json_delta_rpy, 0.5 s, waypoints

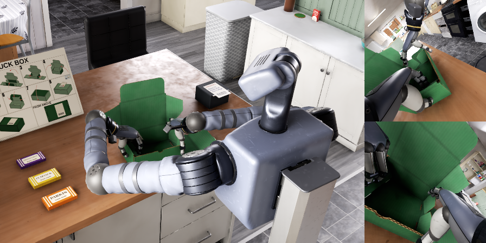R 563 -27 1001, 15 -2 -99, 98 -15 16, 96, tips 15 -27 114, 21 120 115, 4 120 117, -13 121 113, -28 117 92. L 581 155 998, -1 -14 -99, 7 99 -14, 30, tips 16 -25 125, 24 -70 125, 7 -70 125, -9 -41 64, -21 -39 58. Base. Camera -671 803 2129, 67 -47 -57, -54 -84 6

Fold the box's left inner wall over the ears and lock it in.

{"right": {"position": {"x": 0.2, "y": 0.1, "z": -10.2}, "thumb": {"thumb_x": 0.9, "thumb_y": 1.1, "thumb_z": 1.1}, "index": {"index_x": 0.0, "index_y": -0.2, "index_z": 0.1}, "middle": {"middle_x": -0.1, "middle_y": 0.4, "middle_z": -0.6}, "ring": {"ring_x": 0.1, "ring_y": -0.1, "ring_z": 0.1}}, "left": {"position": {"x": 0.2, "y": 0.1, "z": -0.7}, "grip": 0.29, "thumb": {"thumb_x": 0.5, "thumb_y": -0.8, "thumb_z": -0.3}, "index": {"index_x": 0.0, "index_y": 0.8, "index_z": -0.1}, "middle": {"middle_x": 0.0, "middle_y": 0.6, "middle_z": 0.0}, "ring": {"ring_x": 0.0, "ring_y": 0.0, "ring_z": 0.1}, "little": {"little_x": 0.7, "little_y": 0.1, "little_z": -0.5}}}
